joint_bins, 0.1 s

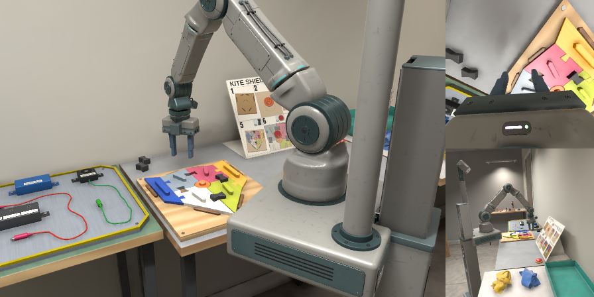R joints 9 41 -9 103 9 37 56, 554 -139 78, 0 0 -100, -98 -20 1, 50. Torso joints 597. Base. Camera -199 815 569, 49 -79 -37, -85 -52 -1

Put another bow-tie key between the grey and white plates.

122 138 124 107 132 140 144 115 128 128 128 128
